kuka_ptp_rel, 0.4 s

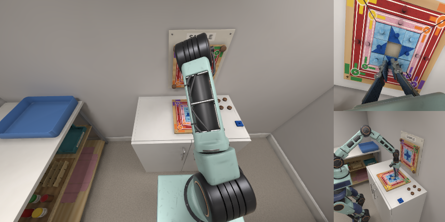R joints -13 53 -30 90 34 46 119, 576 -74 840, 1 0 -100, -50 87 0, 12. Torso joints 378. Base. Camera -4 133 1509, 64 -1 -77, -2 -100 0

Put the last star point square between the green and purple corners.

PTP_REL {A1 -0.13, A2 0.01, A3 -0.13, A4 0.05, A5 -0.09, A6 -0.07, A7 0.10}
GRIP(21.7)
